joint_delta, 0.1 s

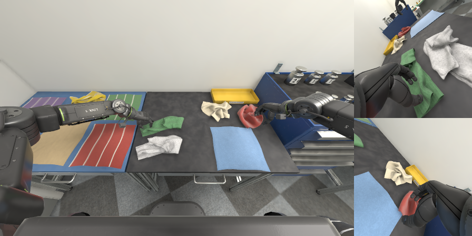R joints 110 85 -122 106 -102 41 -164, 496 -409 953, 0 0 -100, 98 18 0, 44, tips 13 11 104, 18 67 105, 3 68 105, -11 68 102, -23 70 92. L joints 84 47 -113 86 -57 34 124, 532 176 841, 0 -2 -100, -32 95 -1, 32, tips 13 -17 104, 20 -61 105, 5 -62 105, -8 -34 55, -18 -32 50. Torso joints 730. Base. Head 0 50. Camera 130 -1 1396, 64 0 -77, 0 -100 0

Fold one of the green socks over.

R500500500500500500500501t500500500i500500500m500500500r500501500l500500500 L503503490506489485516501t500500500i500500500m500499500r500500500l501500500 B500500500 E501500
